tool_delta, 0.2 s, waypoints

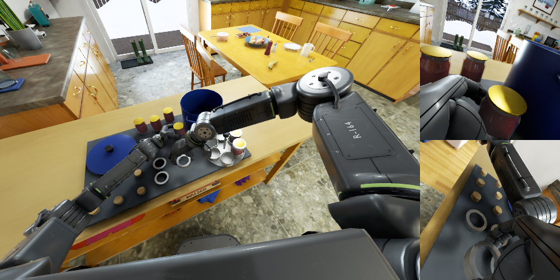R -104 501 289, 1 100 1, -99 1 -12, 50, tips 13 8 105, 20 69 105, 5 71 105, -8 36 47, -18 35 43. L -154 537 477, 74 50 44, 51 0 -86, 48, tips 13 -9 104, 20 -69 105, 6 -69 105, -8 -34 48, -18 -34 43. Base. Camera 581, 0 79 62, 100 0 0

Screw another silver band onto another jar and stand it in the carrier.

R490484470499501475485t502522497i499490499m500489498r500500499l500500500 L513513486496500502485t500485498i499507499m500507499r500500500l500500500 B500500500
